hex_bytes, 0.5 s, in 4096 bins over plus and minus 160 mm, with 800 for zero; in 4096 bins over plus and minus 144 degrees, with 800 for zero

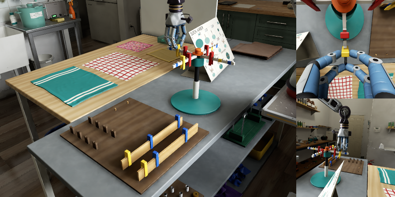R 111 373 1171, -1 100 -1, -69 -1 -72, 15, tips 19 -16 145, 18 16 146, -18 7 144, -18 -7 144. Base. Camera 1499, -2 49 87, 100 4 0

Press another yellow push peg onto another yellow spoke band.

85F8D95E57FB801829AB88007378108008AD8068008FB82780070281F800800800
